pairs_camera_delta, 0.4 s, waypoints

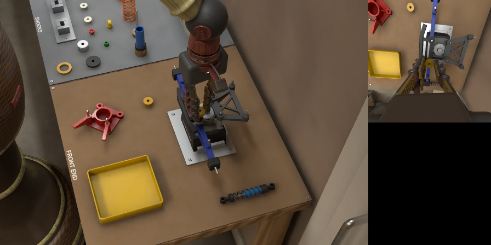R 36 -36 1297, -2 58 81, 90 -34 27, 22. Camera 1191, 2 -58 -82

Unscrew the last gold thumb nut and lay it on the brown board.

position x=-1 y=-1 z=-2 rotation rx=+0.5 ry=-10.6 rz=-15.0 grip=-9
